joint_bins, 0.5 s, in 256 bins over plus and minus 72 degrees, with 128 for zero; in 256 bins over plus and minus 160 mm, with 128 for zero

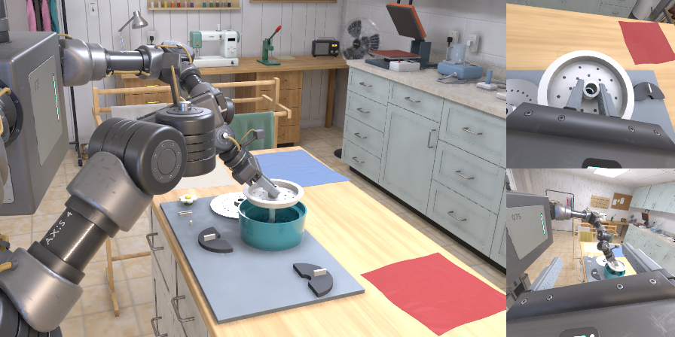R joints 36 64 -4 128 -42 45 -111, 378 -221 500, -4 100 -7, 93 6 36, 110. L joints 85 39 -110 108 -40 -51 -41, 632 240 153, 73 -2 -68, -3 -100 0, 26. Torso joints 861. Base. Camera 372 -1037 713, 15 92 -36, 99 -15 2

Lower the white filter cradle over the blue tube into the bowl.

128 128 128 128 128 128 128 255 124 128 126 125 137 127 121 39 128 128 128 128
